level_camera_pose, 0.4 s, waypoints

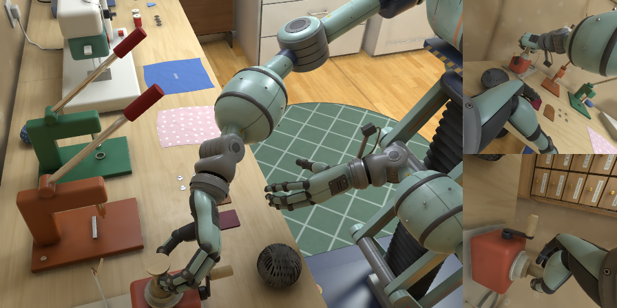R -103 582 367, -76 43 -48, 55 4 -83, 31, tips 14 22 124, 21 68 125, 4 68 125, -12 68 122. L 117 647 647, -70 43 58, 63 0 77, 96, tips 15 13 123, 21 -102 125, 4 -106 125, -12 -107 121. Camera 733, 0 67 75, 100 0 0
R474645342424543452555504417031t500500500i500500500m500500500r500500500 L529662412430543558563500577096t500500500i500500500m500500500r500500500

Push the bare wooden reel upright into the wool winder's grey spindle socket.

R474649342423542452554504416016t501521494i500489497m500495499r500496499 L529662412430543558564500577096i501496499r499500500
